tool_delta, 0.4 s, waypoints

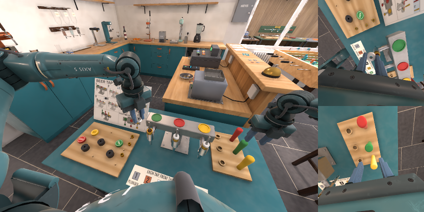R 412 406 254, 0 100 0, 96 0 -29, 46. L -83 312 296, 0 100 -1, 79 1 61, 23. Base. Head 11 40. Camera 591, 0 64 76, 100 0 0

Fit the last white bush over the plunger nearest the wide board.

R500500500500500500500 L474532502499500500477 B500500500
